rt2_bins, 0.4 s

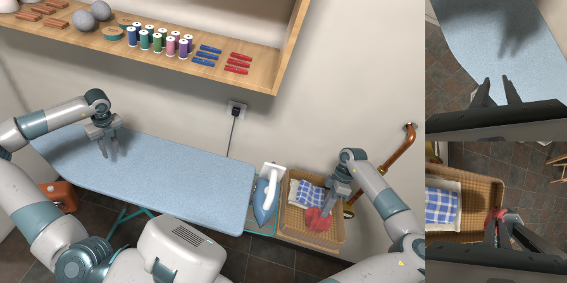R 544 -449 965, -34 0 -94, -94 1 34, 6. L 500 442 1010, 0 0 -100, 87 -50 0, 36. Base. Camera -81 -56 1844, 69 10 -72, 27 -96 11

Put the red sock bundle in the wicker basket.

0 139 127 88 128 138 128 243 128 128 128 128 128 128 183 128 128 128
